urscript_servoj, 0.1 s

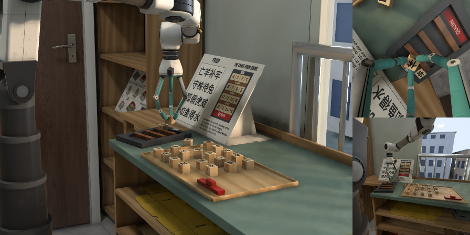R joints 82 3 -105 57 -89 72 116, 573 105 857, 0 1 -100, -48 88 1, 24, tips 0 -16 199, 18 9 199, -17 9 200. Torso joints 435. Base. Camera -399 -1488 1267, 52 83 -22, 85 -53 0
servoj([1.4278, 0.0540, -1.8375, 0.9943, -1.5485, 1.2558, 2.0320])
rq_move(220)
set_thumb([0.000, -0.016, 0.199])
set_index([0.018, 0.009, 0.199])
set_middle([-0.017, 0.009, 0.200])
set_torso([0.435])
set_base([0.000, 0.000, 0.0000])

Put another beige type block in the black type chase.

servoj([1.4103, -0.0187, -1.8356, 0.8961, -1.5497, 1.2538, 2.3378])
rq_move(241)
set_thumb([0.000, -0.014, 0.199])
set_index([0.013, 0.006, 0.198])
set_middle([-0.011, 0.006, 0.198])
set_base([0.000, 0.000, -0.0001])
